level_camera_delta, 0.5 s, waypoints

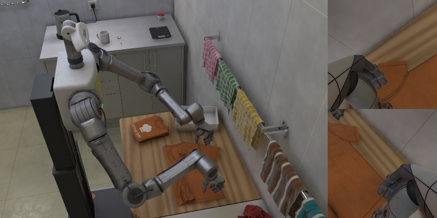R 184 1319 982, -29 96 -4, 84 27 47, 34, tips 14 26 134, 25 75 136, 6 76 135, -11 76 131. L 178 1313 1299, -29 96 -6, -93 -29 -21, 40, tips 14 -23 134, 25 -79 135, 6 -79 135, -11 -79 131. Base. Camera 1400, -2 63 77, 100 3 0

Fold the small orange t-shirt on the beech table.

R565520511498536467501t500500500i501500499m501500500 L587525510509485467501t500501500i499500500m500500500r500500500
